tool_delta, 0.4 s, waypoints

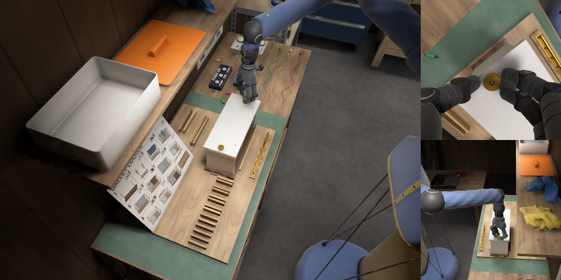R 159 1099 1115, 0 100 0, 42 0 -91, 28, tips 0 -26 176, 15 24 178, -15 25 178. Base. Camera 1332, -1 79 61, 100 1 0

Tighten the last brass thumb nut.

R499501500500500406501t500500500i500500500m500500500 B500500500
